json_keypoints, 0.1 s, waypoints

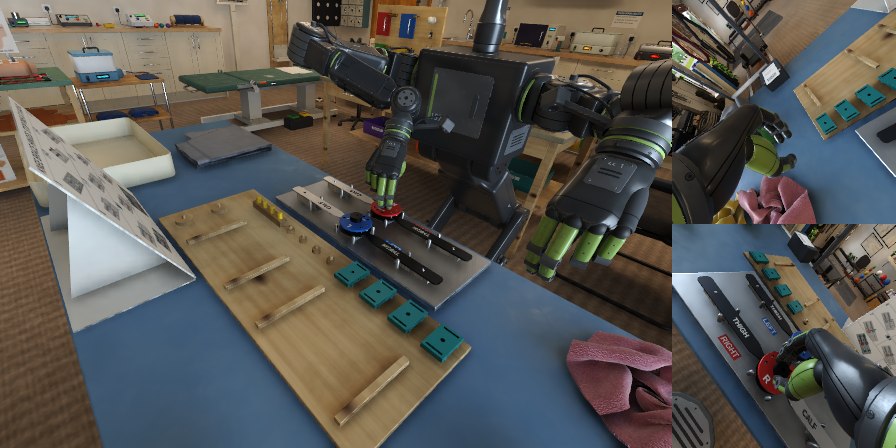R 351 26 62, 0 0 -100, 91 42 -1, 18, tips 15 31 124, 24 63 124, 7 65 125, -10 41 60, -21 40 55. L 481 391 182, 0 1 -100, -100 0 0, 25, tips 15 -27 124, 24 -67 125, 6 -67 125, -10 -40 66, -21 -39 60. Base. Camera 906 456 440, -57 -62 -55, -75 65 4
{"right": {"points": [351.5, 26.7, 181.7, 333.6, 18.3, 61.9, 368.2, 34.1, 61.6], "thumb": [15.3, 31.0, 123.6], "index": [23.8, 63.1, 124.4], "middle": [7.1, 64.9, 124.9], "ring": [-9.9, 40.7, 60.4], "little": [-20.9, 40.1, 54.9]}, "left": {"points": [481.0, 390.4, 301.9, 458.5, 391.4, 181.9, 503.3, 391.5, 181.8], "thumb": [14.9, -26.7, 124.4], "index": [23.6, -66.6, 125.4], "middle": [6.0, -66.5, 125.4], "ring": [-9.8, -40.2, 66.1], "little": [-21.2, -39.1, 59.7]}, "base": [0.0, 0.0, 0.000]}

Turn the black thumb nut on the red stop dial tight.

{"right": {"points": [350.9, 27.4, 181.8, 339.5, 24.6, 61.8, 362.3, 28.0, 61.8], "thumb": [17.6, 58.0, 112.6], "index": [21.8, 51.2, 120.4], "middle": [6.0, 49.9, 118.1], "ring": [-9.9, 40.7, 58.1], "little": [-20.8, 39.5, 54.2]}, "left": {"points": [481.0, 391.5, 301.4, 458.4, 392.4, 181.4, 503.4, 392.5, 181.4], "thumb": [14.7, -26.9, 124.3], "index": [23.8, -66.5, 124.6], "middle": [6.0, -66.9, 124.9], "ring": [-9.9, -39.5, 66.0], "little": [-20.6, -39.1, 58.3]}, "base": [-0.7, 0.0, 0.000]}
